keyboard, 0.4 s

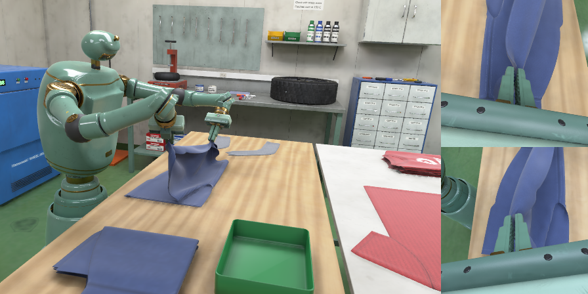R -162 319 1156, 0 73 68, 100 -1 1, 5. L -19 388 1467, -26 71 -65, -93 1 37, 5. Base. Camera 525, 1 28 96, 100 -5 0

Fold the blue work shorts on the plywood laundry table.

R> a30 f32 w5 k6 q6 x5 L> a14 f15 w3 i5 e5 l2 x5
